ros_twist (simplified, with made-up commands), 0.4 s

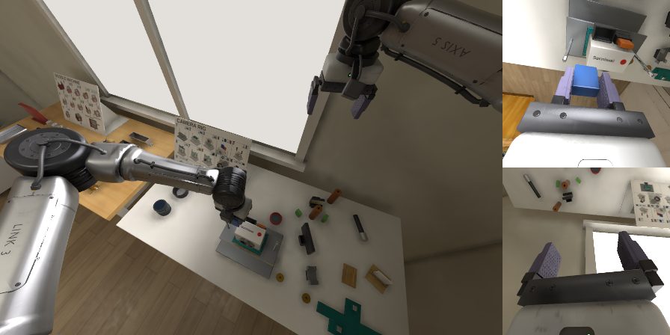R 609 -124 547, 0 0 -100, 0 100 0, 94. L 424 94 261, -1 1 -100, -27 -96 0, 39. Base. Camera 233 12 779, 59 9 -80, 16 -99 0

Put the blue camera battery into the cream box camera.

right_twist: {linear: {x: 0.000, y: 0.000, z: 0.000}, angular: {x: 0.00, y: 0.00, z: 0.00}}
right_gripper: {position: 0.094}
left_twist: {linear: {x: 0.088, y: -0.097, z: -0.084}, angular: {x: 0.00, y: 0.00, z: 0.00}}
left_gripper: {position: 0.000}
cmd_vel: {linear: {x: 0.000, y: 0.000}, angular: {z: 0.000}}
